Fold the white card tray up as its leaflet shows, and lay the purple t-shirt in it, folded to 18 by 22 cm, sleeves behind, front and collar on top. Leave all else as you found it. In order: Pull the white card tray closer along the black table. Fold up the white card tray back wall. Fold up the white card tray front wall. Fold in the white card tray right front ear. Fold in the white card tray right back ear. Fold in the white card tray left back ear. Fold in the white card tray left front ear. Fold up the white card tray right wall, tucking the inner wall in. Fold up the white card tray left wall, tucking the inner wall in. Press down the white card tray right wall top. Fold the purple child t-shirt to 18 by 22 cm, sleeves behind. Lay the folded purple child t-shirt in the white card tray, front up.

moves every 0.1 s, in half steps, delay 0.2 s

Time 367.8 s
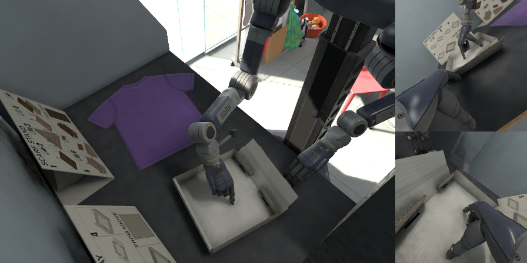C555 R512742362500600500547500412072t515488623i515606624m506544575r490540566l479539560e534704449 L576735374478597486581526553096t515512623i521394624m504394625r488393622l472396603e682683419

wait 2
R500502502
R500508502
R500512502
R502514502
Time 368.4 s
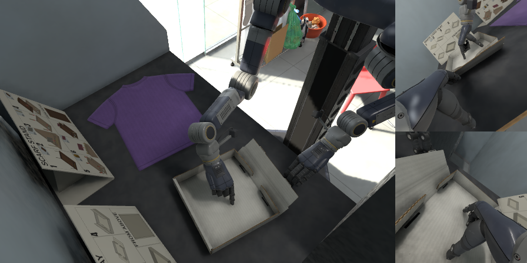C555 R512742362500600500547500412072t515488623i515606624m506544575r490540566l479539560e534704449 L576735374478597486581526553096t515512623i521394624m504394625r488393622l472396603e682683419

R500516502
R500516504
hold
R500518504t499502501
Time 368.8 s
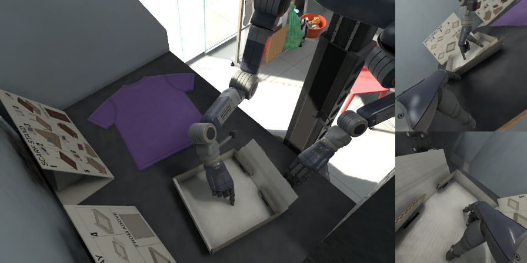C555 R512742362500600499547500411073t516486623i515606624m506544575r490540566l479539560e534704449 L576735374478597486581526553096t515512623i521394624m504394625r488393622l472396603e682683419

hold
Rt499503501
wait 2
R500520504t499504501
L498500498
L494502496
Rt499505502 L490502496500500502500
Rt498505502 L490502494498500502500
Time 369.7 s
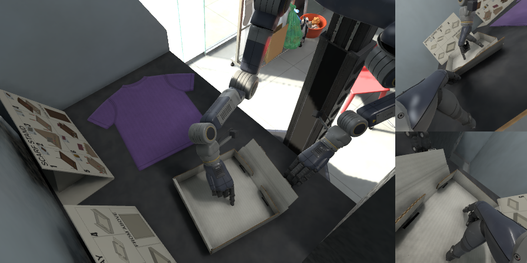C555 R512742362500600499547499411074t516486622i515606624m506544575r490540566l479539560e534704449 L576735374478597485581526553096t515512623i521394624m504394625r488393622l472396603e682683419

Rt498506502 L490500494498500502500
L492496496
L492494496m501500500
L492492496500502500500
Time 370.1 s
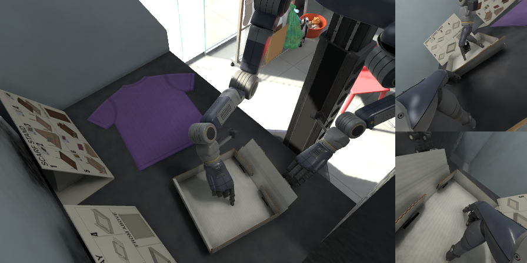C555 R512742362500600499546499411073t515486623i515606624m506544575r490540566l479539560e534704449 L574736373477596485580528553096t515512623i521394624m504394625r488393622l472396603e681685419

Rt498506502 L492492496
L492492496m500499500
Rt498507502 L492490494498500502500
L492492494
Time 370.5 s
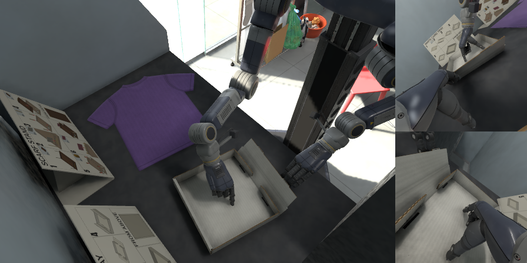C555 R512742362500600499546500411073t515487623i515606624m506544575r490540566l479539560e534704449 L573734372477596485581528552096t515512623i521394624m504394625r488393622l472396603e680687417

Ri499499499 L494492496500502500500
Ri499499500 L494492496500502500500
R500520504i499498500 L492494494
Rt499508502i500496501 L490494494
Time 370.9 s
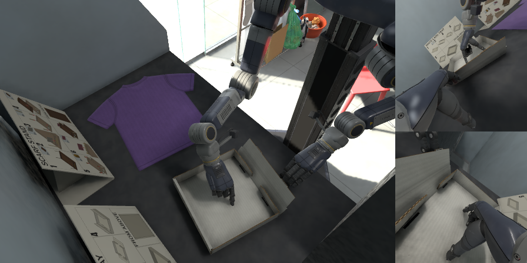C555 R512742362500600500546500411073t515487623i515606623m506544575r490540566l479539560e534704449 L572732371476596484581529551096t515512623i521394624m504394625r488393622l472396603e680688415

Ri500495501 L490494494m500499500
Ri500493502 L490494494500502500500
Ri500491503 L490494496
Rt499509503i500489504 L492496496m500498499
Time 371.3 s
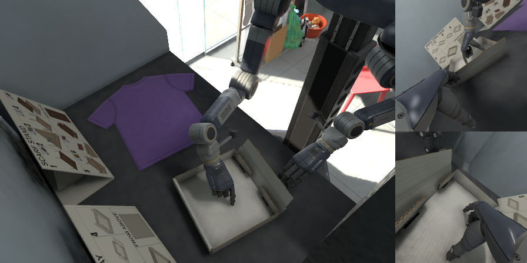C555 R512742362500600500546500411073t515487623i515606623m506544575r490540566l479539560e534704449 L570731370475596484581529551096t515512623i521394624m504394626r488393622l472396603e679690413

Ri500487504 L492496494m500498499
Ri500486504 L490494494
R500520506502500500500t498510503i500487503 L490494496500502500500
L490494496
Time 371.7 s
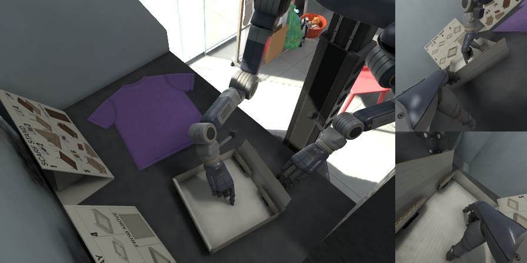C555 R512742362500600499547499411073t515486622i515604624m506544575r490540566l479539560e534704449 L568730369475596485581529550096t515512623i521394624m504394625r488393622l472396603e677691411

Rt498511503 L490494494
Rt499511503 L490496494
L490496494e491508486
Rt499512503 L490496496
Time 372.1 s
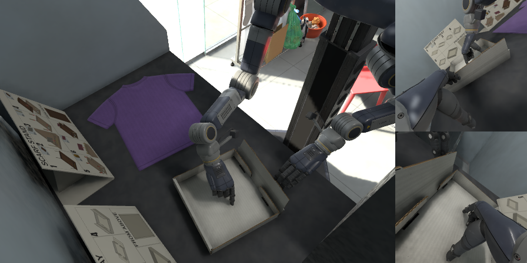C555 R512742362500600498546499411072t515486622i515603624m506544575r490540566l479539560e534704449 L566728368475596485582529550096t515512623i521394624m504394625r488393622l472396603e676694409

Ri501488503 L490498496
L490498494
Rt499513504 L488496494
L488496496
